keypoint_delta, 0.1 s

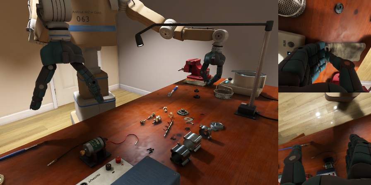R -233 206 541, 0 100 0, 87 0 48, 156, tips 0 -96 181, 43 93 184, 14 93 184, -14 93 184, -43 93 184. L 438 296 1066, -9 100 4, -89 -10 45, 0, tips 0 15 181, 43 -8 184, 14 -8 184, -14 -8 184, -43 -8 184. Camera 1094, 0 33 94, 100 0 0

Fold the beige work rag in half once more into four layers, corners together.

R500500500 L500500500500500501500500501t500493495i500497498m500498498r500498498l500497498
